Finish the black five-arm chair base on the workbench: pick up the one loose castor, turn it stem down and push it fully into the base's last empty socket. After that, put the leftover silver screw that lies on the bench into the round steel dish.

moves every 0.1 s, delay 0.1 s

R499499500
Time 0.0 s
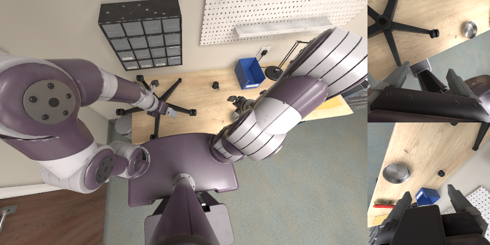C569 R579653340502583556419468549094e565539293 L483641318533593515589475461094e457530271

R500504508501498499500
R501512520503495499500 L499499499
R501521533504491498500
R502526543506489497500
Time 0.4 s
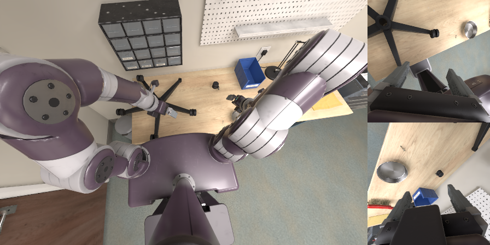C569 R580658348499581559415468542094e570545300 L484641318533593515589475461094e457530271

R501529547507488496500
R500530548507489495500
R499531547507489494500
R498531546508489494500
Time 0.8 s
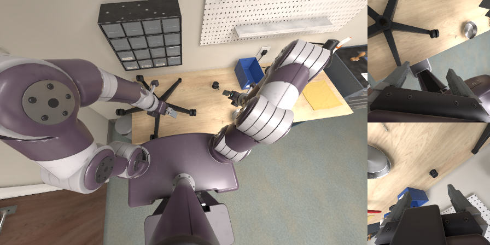C569 R580672368493575565407471524094e575561315 L483641318533593515589475461094e457530270

R497531546508489494500
R497531546507490493500
R496533545507490492500
R495533545508490492500
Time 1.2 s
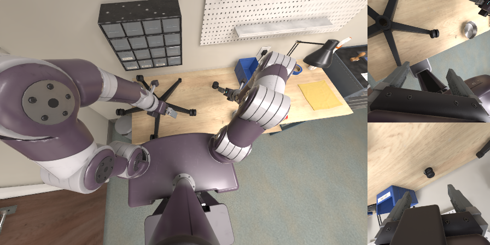C569 R578684385489570570403477509094e576575326 L483641318533593515589475461094e457530270

R495532544508491492500
R495532543508492491500
R494532542508492491500
R493530538508492491500
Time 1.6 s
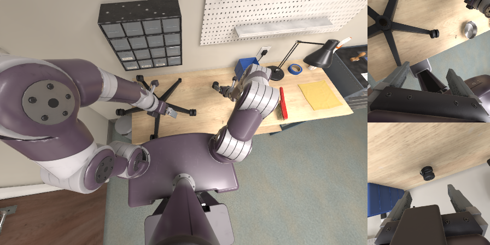C569 R576701407487563577401490491094e574601337 L483641318533593515589475461094e457530270

R494524531507494492500
R495517522505496494500
R496510513503497496500
R498504505502499498500
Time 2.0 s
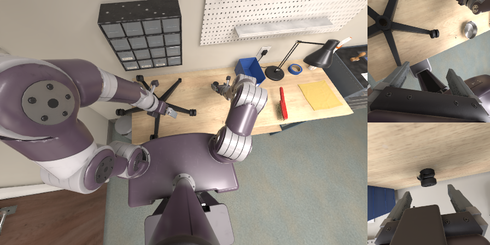C569 R574709417486558580401499484094e572613339 L483641318533593515589475461094e457530270

R499501502
hold
hold
hold
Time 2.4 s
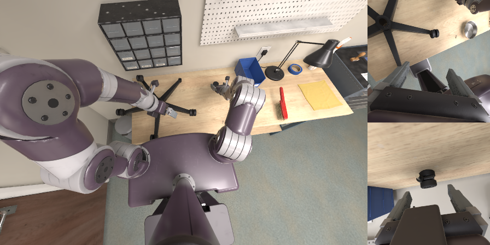C569 R574710418486557581401500484094e571616340 L483641318533593515589475461094e457530270

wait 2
R499497498
hold
R499498498
hold
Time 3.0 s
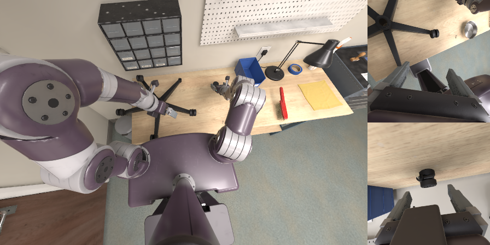C569 R574710418487557581401500484094e571615340 L483641318533593515589475461094e457530270

hold
R498507505500500500492
R497515512500500500484
R496519515
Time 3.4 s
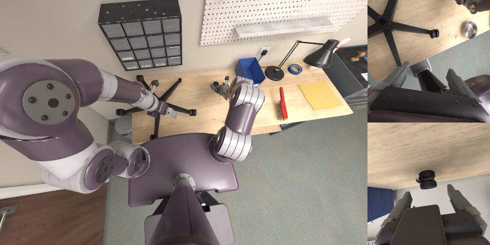C569 R573713421486558581401500484078e570620341 L483641318533593515589475461094e457530270

R496518515500500499494
R496517514
R497514511501500500500
R498508506
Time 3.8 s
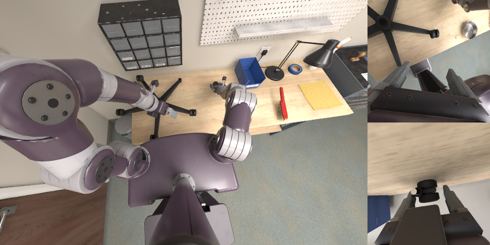C569 R572721426486558581401500483072e568631341 L483641318533593515589475461094e457530270

hold
hold
R499499499500500500460
R499499499500500500460
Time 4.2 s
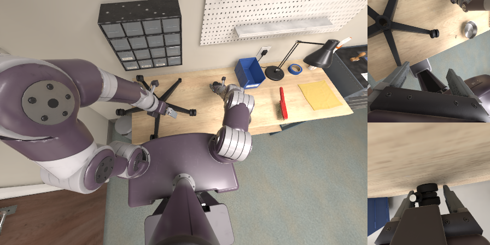C569 R572722427486557581401500484072e568633341 L483641318533593515589475461094e457530270

R499499499500500500460
R498500498500500500490
R499500498500500500490
R499500498500500500490
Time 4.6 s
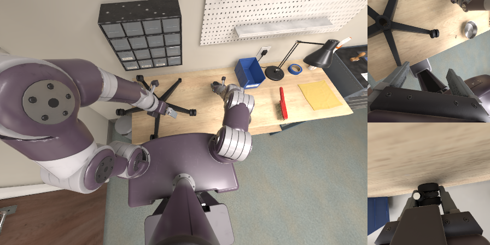C569 R572721427487557581401500483052e568633341 L483641318533593515589475461094e457530270

hold
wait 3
R497489496499498500500
R495479492499496500500
R490479483500490500500
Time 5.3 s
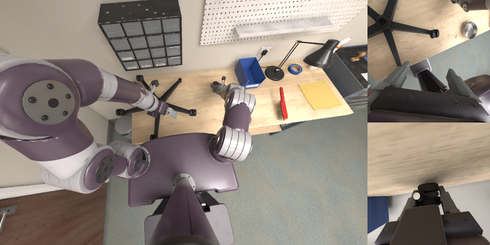C569 R571718426485558580402500481052e569627341 L483641318533593514589475461094e457530270

R484487473501484500500
R481491469501481500500
R481493468500481500500
R482495468500481500500
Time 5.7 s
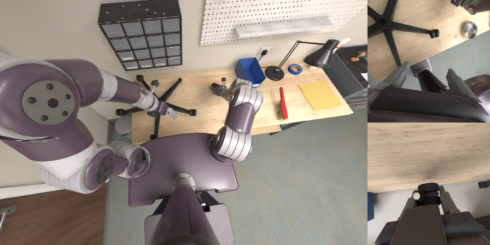C569 R564714414466557574409501458052e573619340 L483641318533593515589475461094e457530270

R482497467500481500500
R482498466500481500500
R482499465500481501500
R483499465500481501500
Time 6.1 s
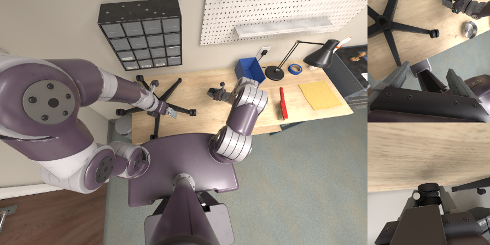C569 R558713402450558564422501438052e576617339 L483641318533593514589475461094e457530270

R483499465500480500500
R483501464500480500500
R484503464500481501500
R485504464499481501500
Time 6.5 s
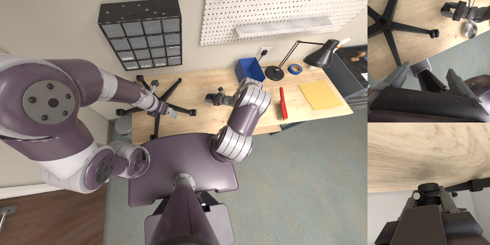C569 R550714385432557546445501417052e580616337 L483641318533593515589475461094e457530270

R486505465499482500500
R488508472500485500500
R492511480500490500500
R496513489500495500500
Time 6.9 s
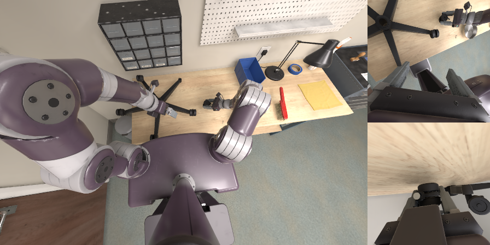C569 R546717374424557531462500407052e581618336 L483641318533593515589475461094e457530270

R498512496500498500500
R499508499
R499502500500500499540
R499502499500500499540
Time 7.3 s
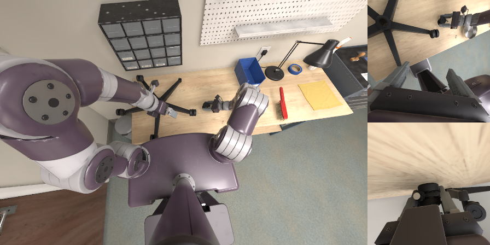C569 R546721373423557529465501406057e581623336 L484641318533593515589475461094e457530271

R499501499499500500537
hold
hold
hold
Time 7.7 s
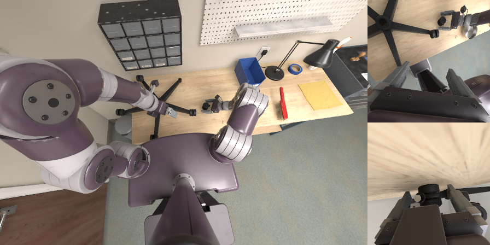C569 R545722373423558528465500406094e580623336 L483641318533593514589475461094e457530270

hold
hold
hold
Re498503495
Re495505490
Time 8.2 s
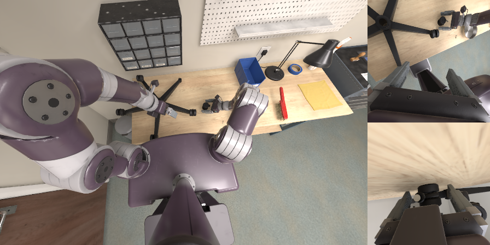C569 R546722373423558528465500406094e580624335 L483641318533593515589475461094e457530270

R500499499e494506487
Re493507486 Le500499500
Re493508486
R499498499500501500500e492507486 Le500500499
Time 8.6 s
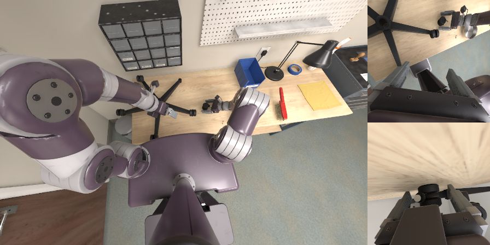C569 R546723373423558528466500406094e577627329 L483642318533593515589475461094e457530271

R498497500497505500500e492501489 Le500500498
R497496503494510499500
R497494506489517498500
R497494508485523498500
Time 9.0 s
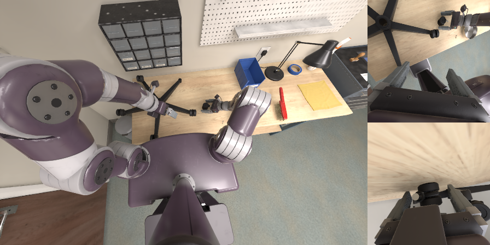C569 R545722374427560532456494411094e573624327 L483642318533593515589475461094e457531271

R499493510483527498500
R501493511483528498500
R504493512484529497500
R506494512484529496500
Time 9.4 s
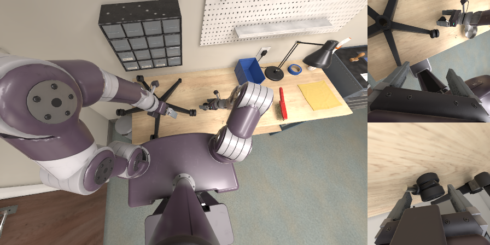C569 R545720379444572541424477439094e568613328 L483642318533593515589475461094e457531271

R507495511485530496500
R508495510486530496500
R508495507487531495500
R508494504489531495500
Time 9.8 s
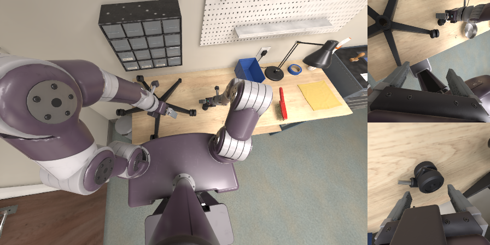C569 R549718384469584544405473484094e560605331 L483642318533593515589475461094e457531271

R507495501490531494500
R507495498491532494500
R506495495492532494500
R504496493493532493500
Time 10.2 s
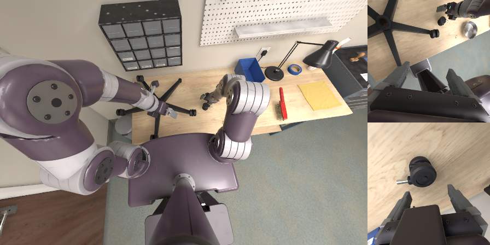C569 R552716384493591540406481527094e553601330 L484642318533593515589475461094e457531271

R503498491494532493500e479507490
R502499489495532493500e481507497
R500501487496533492500e481509501
R498503485497533492500
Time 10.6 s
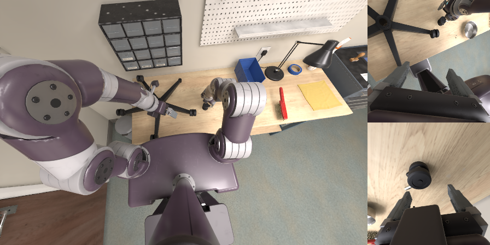C569 R554715380522594526433495574094e543604327 L484641318533593515589475461094e457531270

R497505485499532492500
R495506486500532492500
R494507487501531492500
R493507489502527492500
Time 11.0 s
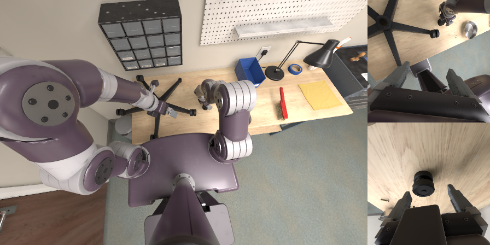C569 R552717374542590509475502597094e536611328 L484641318533593515589475461094e457530270

R494506492502519494500
R496503495501512497500e493507507
R499501497501506499500e496500508
R500500498501503500500
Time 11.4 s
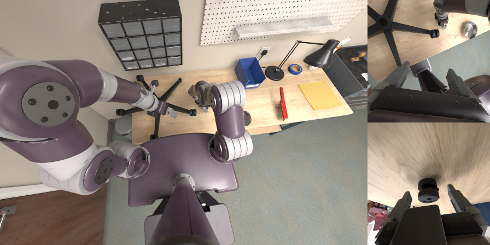C569 R550719372550587499500500600094e533615331 L484641318533593515589475461094e457530269

R500500499500501500500
hold
hold
hold
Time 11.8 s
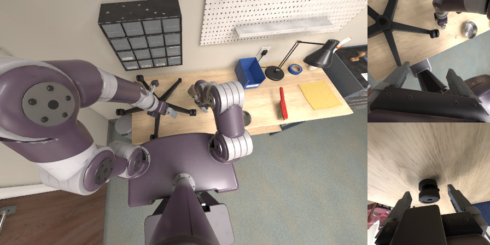C569 R550720372550587499502500600094e532615331 L484641318533593515589475461094e457530270

R501507499500499500478
R503513499500499500460
R502511499500499500460
R501503500501500500460
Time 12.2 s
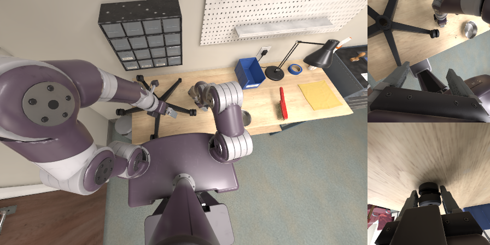C569 R551723372550586499501501600054e533618332 L484641318533593515589475461094e457530270

R500502499501500500490
R500503499500500500490
R500503499500500501490
hold
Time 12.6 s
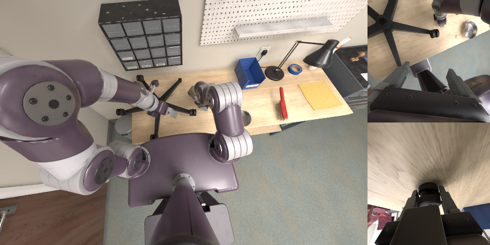C569 R551723372550586499501501600053e532618332 L484641318533593515589475461094e457530270

hold
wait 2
Re499499503
Re498496507
Re498494510
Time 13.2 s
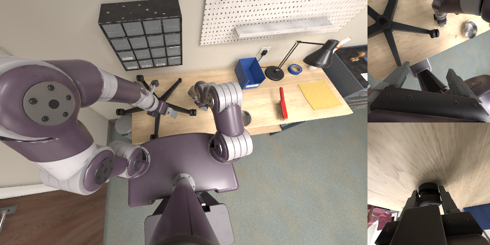C569 R551723372550587499501501600053e532617334 L484641318533593515589475461094e457530270

Re497494511
R501498498e497490509
R501486495e499480503 Le500499500
R498473496502500501500
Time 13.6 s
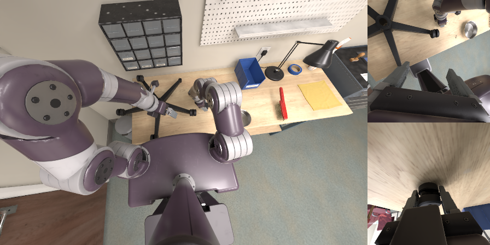C569 R551722371550587500501500600053e531612336 L484642318533593514589475461094e457531270

R490471503505501505500
R482478513508503510500
R477487521510503513500
R476493526511503515500
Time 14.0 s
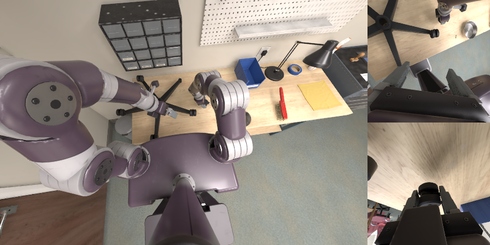C569 R544713376539592508505490599053e532602336 L484642318533593515589475461094e457531270

R476495528512503515500
R476494528512503515500
R475493526512503515500
R475493526512503515500
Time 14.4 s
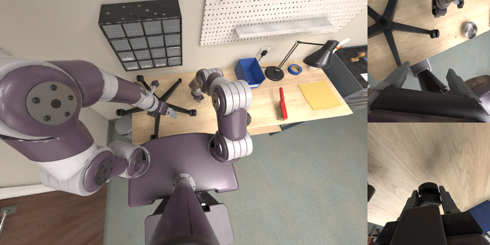C569 R535711386521596520512477597053e532600335 L484642318533593514589475461094e457531270

R474492527513503516500
R475492527512504516500
R475492527512504515500
R475492526512503515500
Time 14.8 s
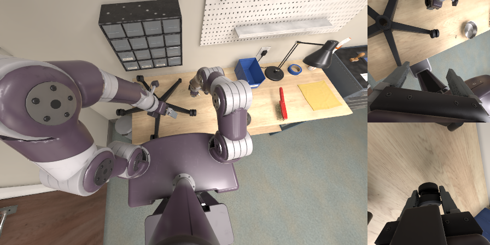C569 R523709399499593537525464590053e533599337 L484642318533593515589475461094e457531270

R474491526512503516500
R476491525512503516500
R476490525512503515500
R475489524511503516500
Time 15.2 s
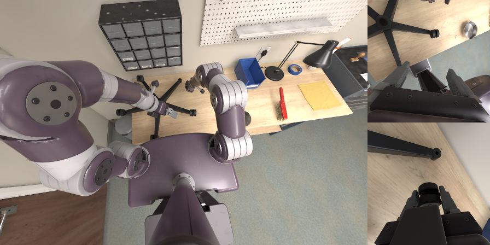C569 R512705410481583553538457582053e532599342 L484642318533593515589475461094e457531270

R475489523511504516500
R476489523511504516500
R476489523512503516500
R477488523512503515500
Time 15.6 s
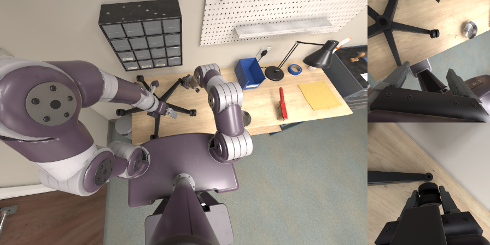C569 R502701421467568566553456572053e531605344 L484642318533593515589475461094e457531270

R477489522511503515500
R479489520510503515500
R484491515509503512500
R489492510507502508500
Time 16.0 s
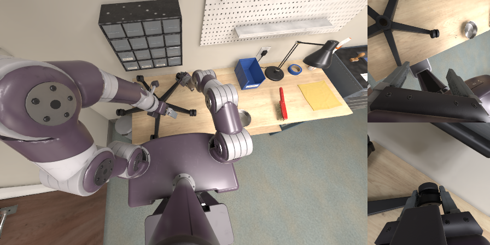C569 R493697429458550576565458563053e529613344 L484642318533593515589475461094e457531270

R494495504504501505500
R497496501
hold
hold
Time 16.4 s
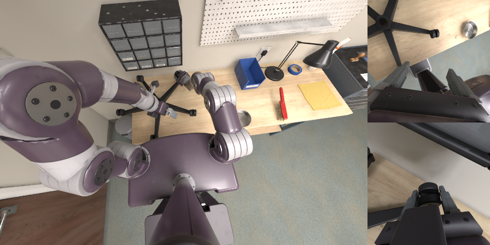C569 R491696431457546578568459562053e528615344 L484642318533593515589475461094e457531270

hold
R500499499
hold
R500502499
R499507499
R499507500
hold
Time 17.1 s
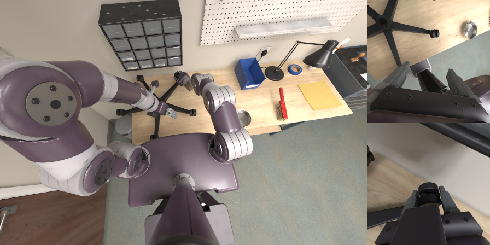C569 R491699431457546578567459562053e528618344 L484642318533593515589475461094e457531270

R500500499
hold
hold
hold
hold
